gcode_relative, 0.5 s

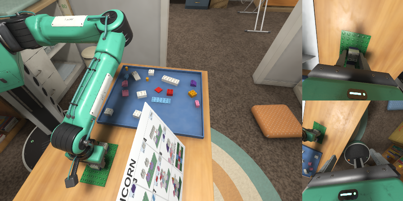R 499 11 1101, 0 0 -100, 0 -100 0, 110. L 594 283 820, -1 1 -100, -63 -78 0, 40. Base. Camera 865 385 1398, -57 29 -77, 49 87 -3

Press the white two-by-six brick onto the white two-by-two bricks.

T2 G91 G1 X-0.8 Y1.1 Z21.9
